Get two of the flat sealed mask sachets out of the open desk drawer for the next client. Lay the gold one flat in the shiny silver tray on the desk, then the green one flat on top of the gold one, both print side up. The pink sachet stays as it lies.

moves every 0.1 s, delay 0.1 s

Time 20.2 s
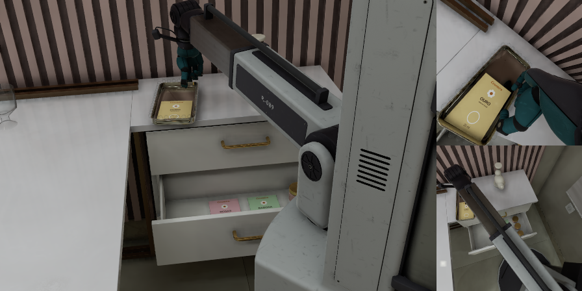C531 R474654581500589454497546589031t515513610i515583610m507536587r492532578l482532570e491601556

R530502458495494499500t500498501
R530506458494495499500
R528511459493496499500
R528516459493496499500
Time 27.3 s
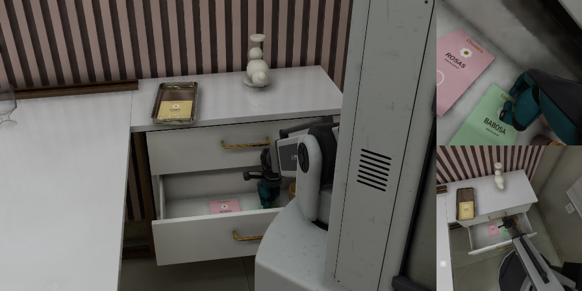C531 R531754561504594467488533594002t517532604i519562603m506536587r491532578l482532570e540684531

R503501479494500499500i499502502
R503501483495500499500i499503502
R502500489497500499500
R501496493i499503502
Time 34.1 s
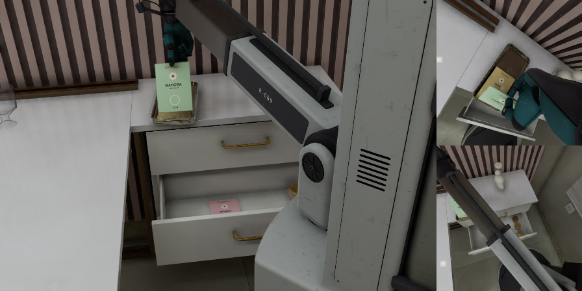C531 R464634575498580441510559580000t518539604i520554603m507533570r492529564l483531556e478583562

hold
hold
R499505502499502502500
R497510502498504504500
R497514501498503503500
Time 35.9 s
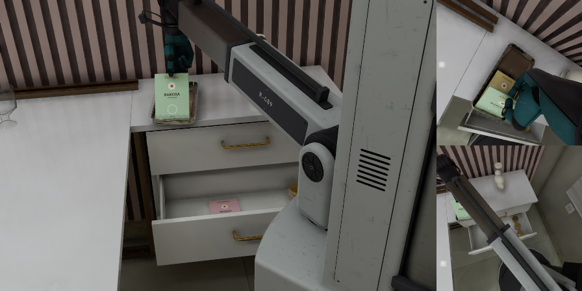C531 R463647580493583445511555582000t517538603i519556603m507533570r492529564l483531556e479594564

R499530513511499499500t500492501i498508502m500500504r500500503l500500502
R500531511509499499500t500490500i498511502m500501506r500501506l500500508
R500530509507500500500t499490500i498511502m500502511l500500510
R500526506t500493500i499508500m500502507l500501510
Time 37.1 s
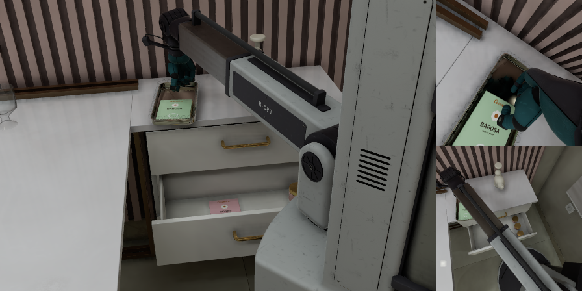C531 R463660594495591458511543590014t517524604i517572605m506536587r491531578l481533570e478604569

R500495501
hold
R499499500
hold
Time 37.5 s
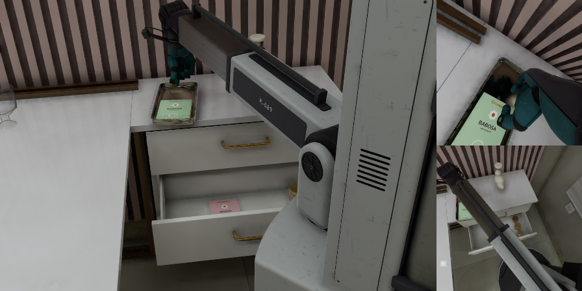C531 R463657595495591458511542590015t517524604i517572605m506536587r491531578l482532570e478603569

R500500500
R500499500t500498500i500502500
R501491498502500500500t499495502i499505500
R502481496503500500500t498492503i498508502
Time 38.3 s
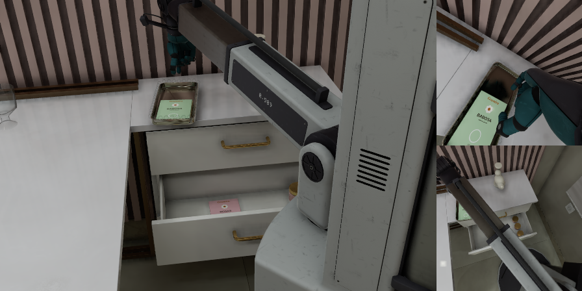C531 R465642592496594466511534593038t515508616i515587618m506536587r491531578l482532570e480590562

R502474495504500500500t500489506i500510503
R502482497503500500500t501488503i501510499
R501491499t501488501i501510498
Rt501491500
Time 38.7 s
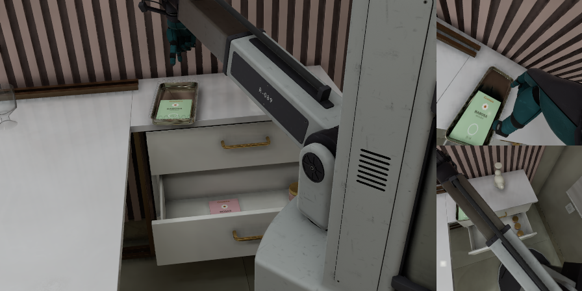C531 R466633590496596471512529595058t516495623i516600620m506536587r491531578l482532570e480583558

Rt499495500
hold
R500500500t499500500
hold
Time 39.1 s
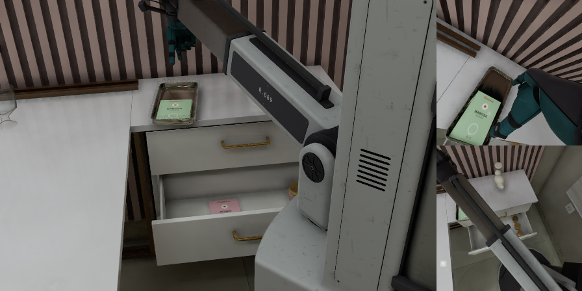C531 R466633590496596471511529595065t515490623i516603619m506536587r491531578l482532570e480583558

hold
hold
hold
hold
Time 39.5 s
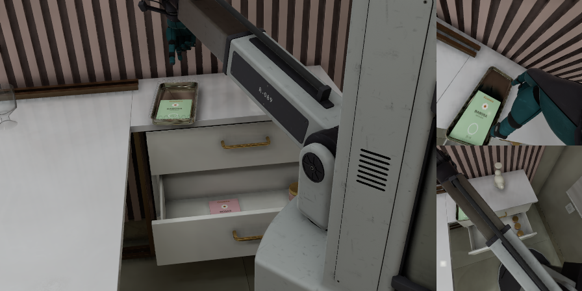C531 R466633590496596471511529595064t515490622i516603619m506536587r491531578l482532570e480583558

hold
hold
hold
hold
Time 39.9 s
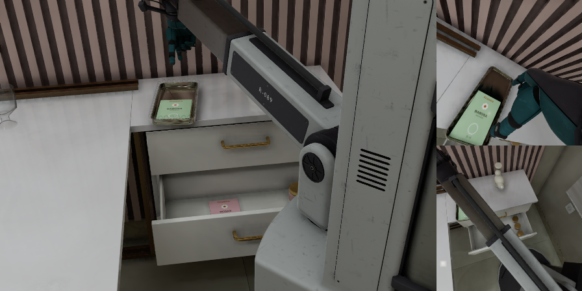C531 R466633590496596471511529595064t515490622i516603619m506536587r491531578l482532570e480583558

done
